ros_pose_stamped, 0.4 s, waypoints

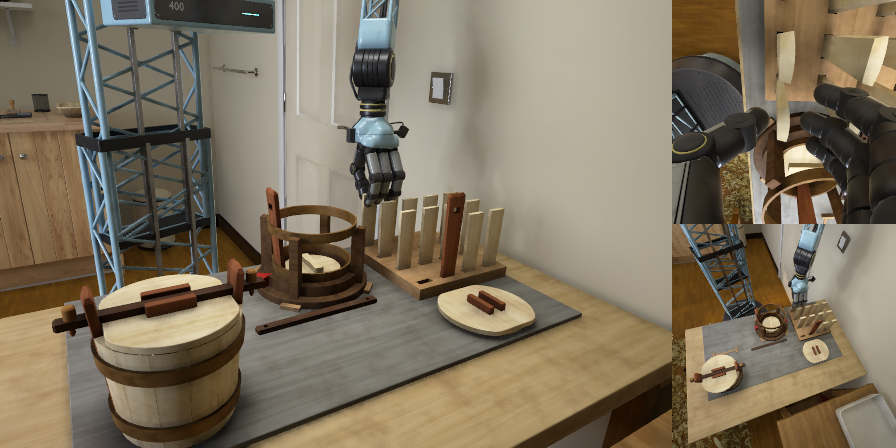R 525 197 171, 5 -2 -100, 93 -36 5, 30, tips 0 -27 176, 30 37 178, 0 26 178, -30 36 178. Base. Camera 1130 -681 471, -59 73 -34, 77 63 3
pose: {position: {x: 0.5251, y: 0.1974, z: 0.1705}, orientation: {x: 0.823, y: 0.567, z: 0.014, w: 0.023}}
gripper: {position: 0.0302}
thumb: {thumb_x: 0.0000, thumb_y: -0.0272, thumb_z: 0.1760}
index: {index_x: 0.0303, index_y: 0.0365, index_z: 0.1779}
middle: {middle_x: 0.0000, middle_y: 0.0264, middle_z: 0.1780}
ring: {ring_x: -0.0303, ring_y: 0.0360, ring_z: 0.1782}
base: {forward: 0.0000, left: 0.0000, turn_left: 0.000}

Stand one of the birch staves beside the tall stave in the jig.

pose: {position: {x: 0.5253, y: 0.1969, z: 0.1704}, orientation: {x: 0.824, y: 0.566, z: 0.016, w: 0.023}}
gripper: {position: 0.0282}
thumb: {thumb_x: 0.0000, thumb_y: -0.0221, thumb_z: 0.1761}
index: {index_x: 0.0303, index_y: 0.0368, index_z: 0.1785}
middle: {middle_x: 0.0000, middle_y: 0.0240, middle_z: 0.1786}
ring: {ring_x: -0.0303, ring_y: 0.0369, ring_z: 0.1779}
base: {forward: 0.0000, left: -0.0002, turn_left: 0.000}
